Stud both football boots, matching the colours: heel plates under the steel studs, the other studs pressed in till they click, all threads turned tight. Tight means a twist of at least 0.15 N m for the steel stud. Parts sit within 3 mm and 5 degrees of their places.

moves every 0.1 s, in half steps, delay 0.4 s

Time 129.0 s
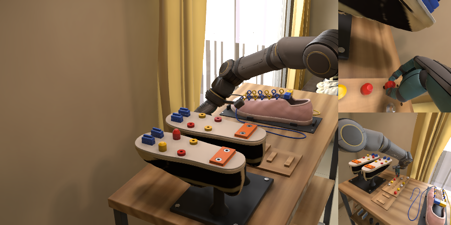C525 R514639507500600501403500476004t509527604i514552606m506537555e584565459

R512356465t498512497i502488496
R503368447t498513496i502486495
R489404415t499514496e519438435
R477442386t500515495i503485494e515442424
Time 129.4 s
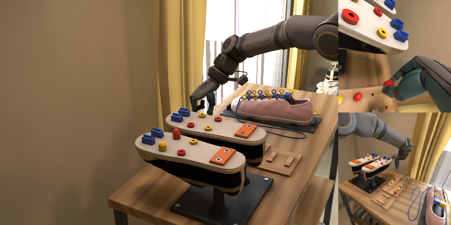C525 R516619504500600501403500476006t517526604i513552606m506537553e587554454

R465476366t500516495i503484494
R461492357t500518494i503482493
R460498354t500520493i503480492
R458502353t501521492
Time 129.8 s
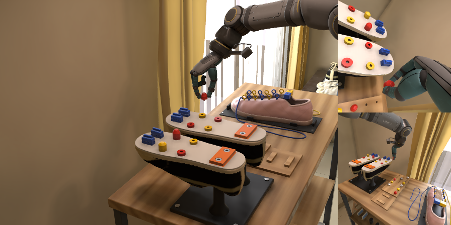C525 R516600495500600501403500476006t515526605i513552606m506537553e591543447

R458502353
R458502353
R460502354
R462504359
